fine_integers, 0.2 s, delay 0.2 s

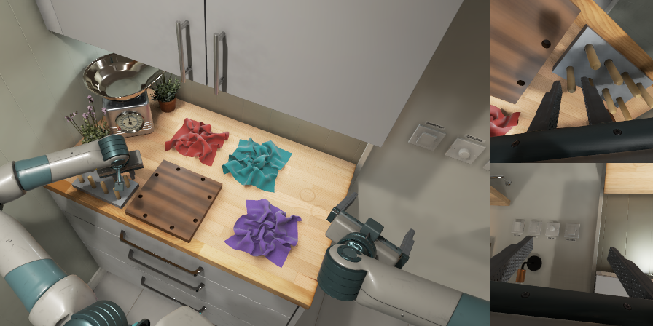R 518 -223 401, 85 -24 -47, 27 96 0, 128. L 520 522 72, 24 24 -94, -71 70 0, 34. Base. Camera 19 -74 1092, 57 20 -79, 41 -91 6
51754,-22278,40119,2790,20485,-1675,12800,51959,52156,7164,-10862,25992,1958,3370,0,0,0

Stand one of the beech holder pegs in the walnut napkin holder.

51757,-22289,40112,2803,20485,-1654,12800,51915,52229,5862,-10858,25936,1935,3375,0,1,1
